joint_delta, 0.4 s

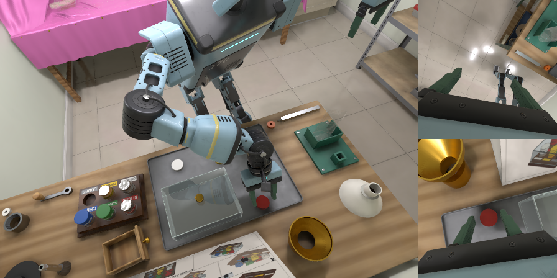R joints -41 143 57 99 73 -61 -94, 623 -237 51, 44 -12 -89, -29 -96 -1, 56. L joints 19 122 32 113 126 -93 36, 395 366 282, 0 0 -100, 0 -100 0, 110. Torso joints 364. Base. Camera 733 -456 769, -47 24 -85, 55 83 -8

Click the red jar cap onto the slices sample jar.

R490500501498490503506500 L499500500501500501500500
